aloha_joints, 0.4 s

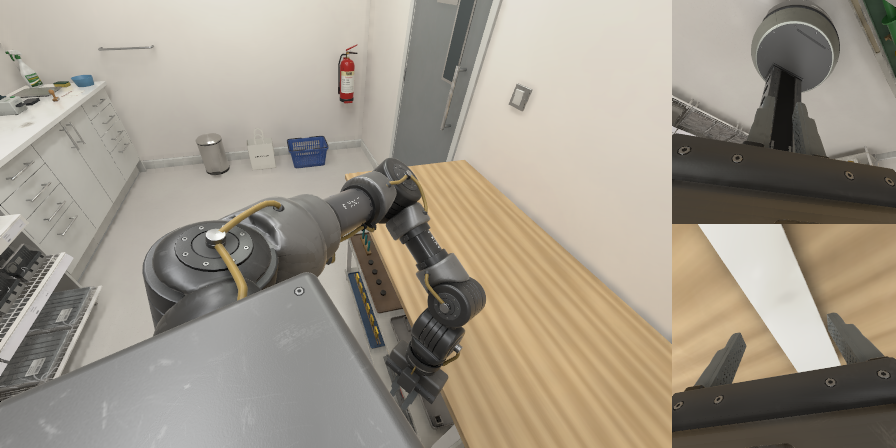R joints 77 18 -110 73 -60 -4 1, 559 -166 71, 1 7 -100, -57 -82 -6, 93. L joints 75 29 -118 112 -59 -5 7, 317 185 73, -33 -10 -94, 29 -96 0, 22. Torso joints 930. Base. Head 61 42. Camera 91 73 773, 36 65 -67, 87 -49 0
[1.311, 0.501, -2.058, 1.957, -1.029, -0.087, 0.117, 0.20, 1.341, 0.315, -1.915, 1.281, -1.048, -0.068, 0.018, 0.85, 0.930, 0.000, 0.000, 0.000, 1.060, 0.731]

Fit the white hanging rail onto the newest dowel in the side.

[1.313, 0.500, -2.057, 1.960, -1.030, -0.087, 0.121, 0.20, 1.333, 0.207, -2.034, 1.071, -1.011, 0.022, -0.296, 0.85, 0.930, 0.000, 0.000, 0.000, 1.059, 0.732]
